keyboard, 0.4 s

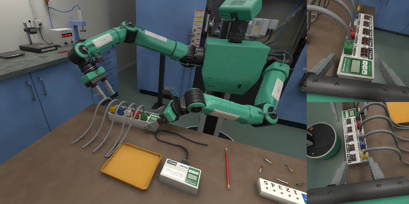R -193 347 659, 54 82 -19, -33 0 -94, 50. L 9 422 593, -74 61 27, 34 0 94, 110. Camera 460, 2 50 87, 100 -3 0

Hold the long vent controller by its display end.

R> d40 r52 s25 i3 j8 x17 L> a12 f9 w4 x40
